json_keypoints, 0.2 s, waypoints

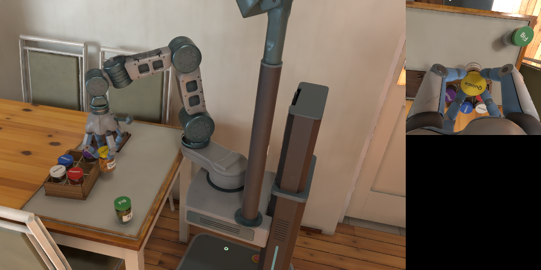R 471 143 183, -1 0 -100, 53 85 0, 47, tips 0 -33 156, 33 0 156, 0 33 156, -32 0 156. Base. Camera -196 1016 951, 28 -79 -55, -93 -36 4
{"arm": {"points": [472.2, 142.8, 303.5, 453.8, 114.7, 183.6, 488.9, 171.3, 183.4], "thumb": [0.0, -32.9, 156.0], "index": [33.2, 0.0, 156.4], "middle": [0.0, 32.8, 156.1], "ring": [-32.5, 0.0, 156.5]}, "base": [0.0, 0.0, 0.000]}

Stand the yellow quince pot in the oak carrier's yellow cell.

{"arm": {"points": [520.6, 141.7, 315.4, 506.9, 119.5, 195.4, 534.5, 164.1, 195.4], "thumb": [0.0, -8.2, 144.8], "index": [-4.6, 0.0, 135.9], "middle": [0.0, -4.9, 135.7], "ring": [5.4, 0.0, 135.1]}, "base": [0.1, 0.0, 0.000]}
